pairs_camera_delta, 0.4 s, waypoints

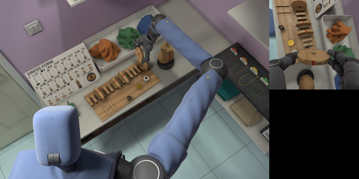R 35 -237 1738, -30 35 89, -34 -91 24, 89, tips 0 -61 177, 15 52 178, -15 51 178. Base. Camera 1668, -5 -45 -89

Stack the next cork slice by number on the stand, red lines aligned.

position x=+47 y=-56 z=-72 rotation rx=+5.5 ry=-15.3 rz=+30.6 grip=-15 thumb thumb_x=+0 thumb_y=+7 thumb_z=+0 index index_x=+0 index_y=-5 index_z=+0 middle middle_x=+0 middle_y=-5 middle_z=+0 | base forward=+0 left=+0 turn_left=+0.0
